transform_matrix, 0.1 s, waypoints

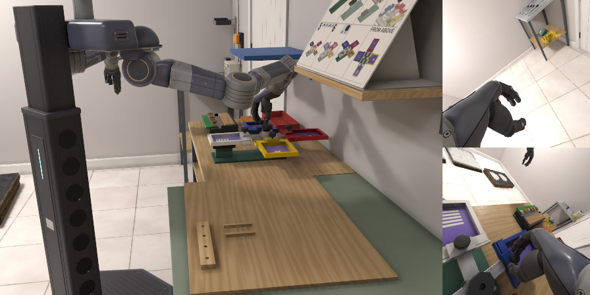R 547 -313 111, -1 0 -100, 18 98 0, 23, tips 15 28 124, 23 66 125, 7 67 125, -10 40 64, -21 39 58. L 467 493 154, -1 0 -100, -58 -82 1, 34, tips 15 -22 124, 24 -71 125, 6 -71 125, -10 -41 66, -21 -39 60. Base. Camera -732 -1259 517, 71 64 -31, 67 -75 -2
right matrix: -0.984 0.178 -0.007 0.547 0.178 0.984 -0.002 -0.313 0.007 -0.004 -1.000 0.111; gripper: 0.023; thumb: 0.015 0.028 0.124; index: 0.023 0.066 0.125; middle: 0.007 0.067 0.125; ring: -0.010 0.040 0.064; little: -0.021 0.039 0.058
left matrix: 0.817 -0.576 -0.007 0.467 -0.576 -0.817 -0.003 0.493 -0.004 0.007 -1.000 0.154; gripper: 0.034; thumb: 0.015 -0.022 0.124; index: 0.024 -0.071 0.125; middle: 0.006 -0.071 0.125; ring: -0.010 -0.041 0.066; little: -0.021 -0.039 0.060
base: 0.000 0.000 0.000

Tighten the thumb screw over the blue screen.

right matrix: -0.982 0.190 -0.006 0.547 0.190 0.982 -0.002 -0.313 0.006 -0.003 -1.000 0.110; gripper: 0.034; thumb: 0.015 0.022 0.124; index: 0.023 0.071 0.125; middle: 0.007 0.072 0.125; ring: -0.010 0.040 0.065; little: -0.021 0.039 0.059
left matrix: 0.811 -0.584 -0.008 0.466 -0.585 -0.811 -0.004 0.493 -0.004 0.007 -1.000 0.154; ring: -0.010 -0.041 0.065
